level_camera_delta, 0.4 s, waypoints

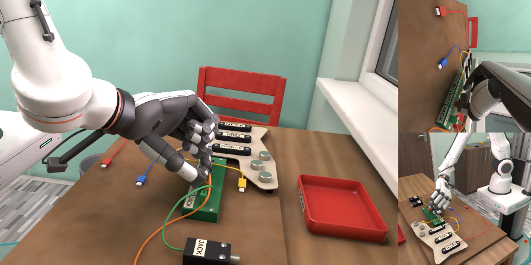R 38 290 500, 78 62 -9, 16 -7 98, 1, tips 25 51 154, 26 84 157, 9 61 104, -14 57 93, -30 55 84. Base. Camera 1106, 2 40 92, 100 -6 0

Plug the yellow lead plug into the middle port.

R500502499503500535503t500498501i500499500m500500501r500500501l500501501 B500500500
